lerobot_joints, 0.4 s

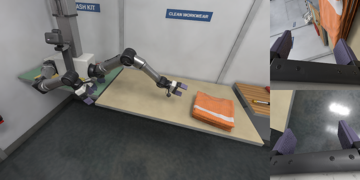R joints 92 -24 -59 58 -91 88 153, 433 309 1021, -16 50 -85, 95 32 0, 94. L joints -31 137 -75 84 -9 -32 93, 201 949 993, 21 96 -21, -43 -10 -90, 94. Torso joints 145. Base. Camera 1073 648 1555, -82 -7 -57, -12 99 5
{"right_j1.pos": 91.9, "right_j2.pos": -23.6, "right_j3.pos": -58.7, "right_j4.pos": 57.9, "right_j5.pos": -90.6, "right_j6.pos": 88.4, "right_j7.pos": 153.0, "right_grip.pos": 99, "left_j1.pos": -30.9, "left_j2.pos": 136.6, "left_j3.pos": -74.6, "left_j4.pos": 83.9, "left_j5.pos": -8.8, "left_j6.pos": -31.6, "left_j7.pos": 93.2, "left_grip.pos": 100, "t1.pos": 144.8, "forward.pos": 0.0, "left.pos": 0.0, "turn_left.pos": 0.0}

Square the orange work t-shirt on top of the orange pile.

{"right_j1.pos": 91.8, "right_j2.pos": -23.5, "right_j3.pos": -58.7, "right_j4.pos": 58.1, "right_j5.pos": -90.6, "right_j6.pos": 88.3, "right_j7.pos": 153.0, "right_grip.pos": 99, "left_j1.pos": -38.1, "left_j2.pos": 129.3, "left_j3.pos": -64.1, "left_j4.pos": 76.1, "left_j5.pos": 3.3, "left_j6.pos": -34.8, "left_j7.pos": 94.8, "left_grip.pos": 100, "t1.pos": 146.0, "forward.pos": -0.1, "left.pos": 0.2, "turn_left.pos": 0.0}
